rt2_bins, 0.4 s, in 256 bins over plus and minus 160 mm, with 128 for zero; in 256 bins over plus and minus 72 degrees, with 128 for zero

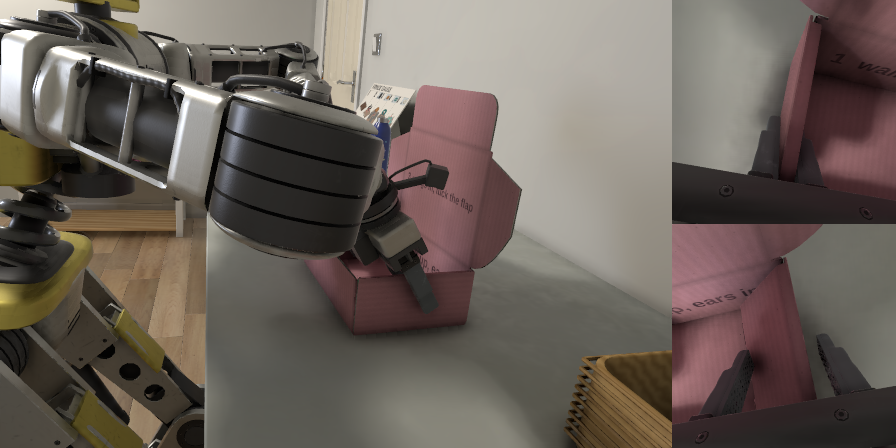R 447 -155 828, 53 6 -85, 13 -99 1, 62. L 417 67 806, 52 6 -85, 13 -99 0, 9. Base. Camera 215 -724 1098, 20 93 -30, 98 -18 8

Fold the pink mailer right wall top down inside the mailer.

0 129 120 122 128 126 128 190 128 128 128 128 128 128 255 128 128 128
